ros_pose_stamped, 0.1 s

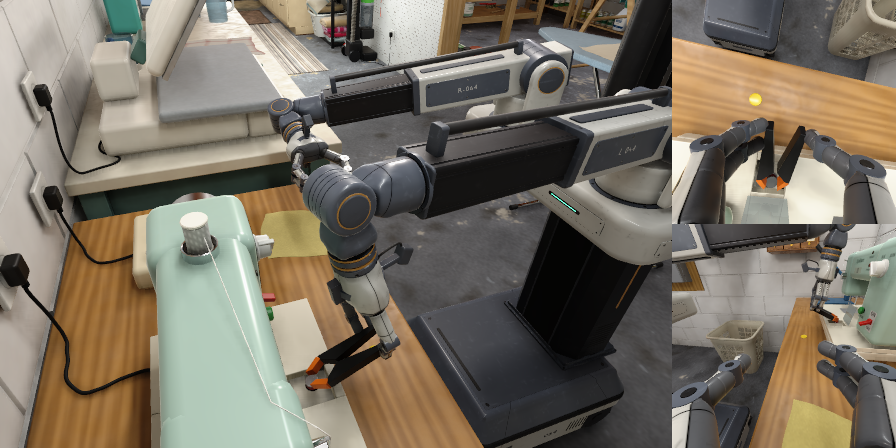R 593 -71 933, -16 96 -22, 99 17 2, 72, tips 0 -45 146, 12 45 146, -12 44 147. L 652 302 900, -21 6 -98, -13 99 9, 39, tips 0 30 145, 12 -25 147, -12 -28 147. Camera 844 676 1412, -27 -75 -60, -94 33 1
right_pose: {position: {x: 0.5929, y: -0.0710, z: 0.9335}, orientation: {x: -0.497, y: -0.601, z: -0.409, w: 0.474}}
right_gripper: {position: 0.0721}
right_thumb: {thumb_x: 0.0000, thumb_y: -0.0448, thumb_z: 0.1456}
right_index: {index_x: 0.0115, index_y: 0.0446, index_z: 0.1463}
right_middle: {middle_x: -0.0115, middle_y: 0.0443, middle_z: 0.1465}
left_pose: {position: {x: 0.6524, y: 0.3025, z: 0.8995}, orientation: {x: 0.071, y: -0.991, z: -0.036, w: 0.103}}
left_gripper: {position: 0.0395}
left_thumb: {thumb_x: 0.0000, thumb_y: 0.0298, thumb_z: 0.1453}
left_index: {index_x: 0.0115, index_y: -0.0250, index_z: 0.1466}
left_middle: {middle_x: -0.0115, middle_y: -0.0285, middle_z: 0.1465}

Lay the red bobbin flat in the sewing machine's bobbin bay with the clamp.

right_pose: {position: {x: 0.5928, y: -0.0712, z: 0.9335}, orientation: {x: -0.497, y: -0.601, z: -0.410, w: 0.474}}
right_gripper: {position: 0.0722}
right_thumb: {thumb_x: 0.0000, thumb_y: -0.0450, thumb_z: 0.1456}
right_index: {index_x: 0.0115, index_y: 0.0452, index_z: 0.1465}
right_middle: {middle_x: -0.0115, middle_y: 0.0444, middle_z: 0.1465}
left_pose: {position: {x: 0.6565, y: 0.3025, z: 0.8881}, orientation: {x: 0.071, y: -0.992, z: -0.036, w: 0.101}}
left_gripper: {position: 0.0246}
left_thumb: {thumb_x: 0.0000, thumb_y: 0.0127, thumb_z: 0.1404}
left_index: {index_x: 0.0115, index_y: -0.0167, index_z: 0.1447}
left_middle: {middle_x: -0.0115, middle_y: -0.0110, middle_z: 0.1415}
